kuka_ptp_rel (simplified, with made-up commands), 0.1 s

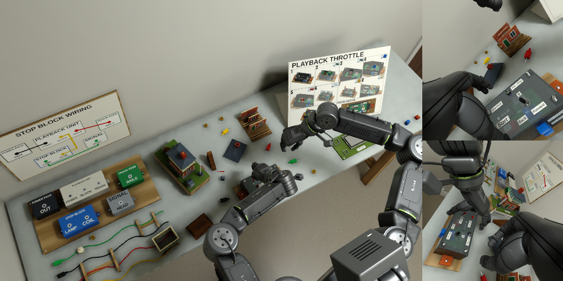R joints 106 69 -100 102 114 -62 -31, 500 -268 1039, -1 -1 -100, 50 86 -2, 8, tips 13 25 104, 13 54 105, 5 36 63, -8 34 56, -17 33 50. L joints 90 -4 -99 87 51 -78 88, 499 -159 938, 2 1 -100, -99 17 -2, 81, tips 12 11 103, 20 -89 104, 6 -90 105, -8 -34 55, -18 -33 50. Torso joints 703. Base. Camera 187 369 2256, 37 -32 -87, -63 -78 2

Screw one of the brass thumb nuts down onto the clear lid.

L: PTP_REL {A1 2.84, A2 3.17, A3 -2.50, A4 3.41, A5 2.05, A6 0.56, A7 3.38}
